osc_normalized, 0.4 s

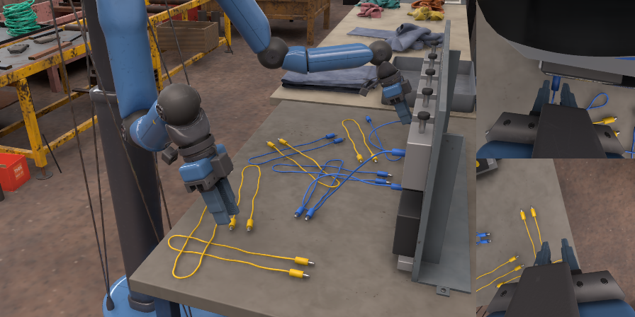R 409 -440 172, 37 -3 -93, -8 -100 0, 24. L 675 361 77, 45 0 -89, -1 -100 0, 24. Base. Camera 732 -1136 681, -35 82 -46, 93 37 -4

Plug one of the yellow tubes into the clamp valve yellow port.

[0.000, 0.000, 0.000, 0.000, 0.000, 0.000, 0.48, -0.202, -0.115, 0.091, 0.000, -0.018, -0.220, 0.49, 0.000, 0.000, 0.000]
